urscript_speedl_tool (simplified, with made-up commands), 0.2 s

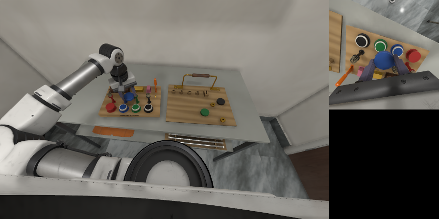R -193 445 390, 0 100 0, -87 0 -49, 52. Base. Head 4 56. Camera 597, 0 83 56, 100 0 0

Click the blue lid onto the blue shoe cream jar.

speedl(in_tool([-0.056, 0.146, 0.097, 0.02, 0.01, -0.02]), a=5)
rq_move(158)
set_base([0.000, 0.000, 0.00])
set_head([0.00, 0.00])
